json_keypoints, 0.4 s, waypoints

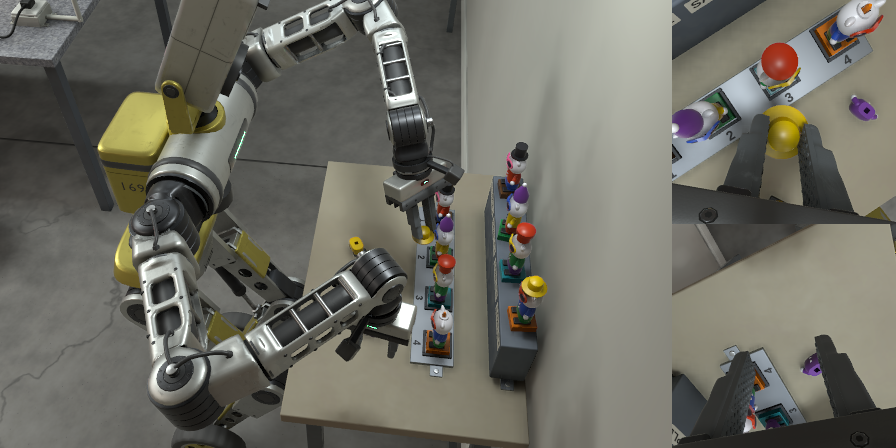R 404 -297 182, 1 8 -100, -99 15 0, 46. L 461 -40 188, 25 -23 -94, -68 -74 0, 23. Base. Camera 432 -844 1110, -11 64 -76, 99 17 0
{"right": {"points": [402.8, -306.5, 301.9, 436.5, -301.9, 182.2, 371.7, -291.9, 182.3]}, "left": {"points": [431.4, -13.2, 301.4, 446.6, -56.2, 188.3, 475.8, -24.6, 188.4]}, "base": [0.0, 0.0, 0.000]}

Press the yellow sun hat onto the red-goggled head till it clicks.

{"right": {"points": [363.0, -388.7, 300.4, 392.3, -372.5, 180.6, 331.9, -398.0, 180.3]}, "left": {"points": [458.5, -104.8, 281.4, 482.0, -139.9, 168.6, 495.6, -125.2, 168.7]}, "base": [-0.2, 0.0, 0.000]}
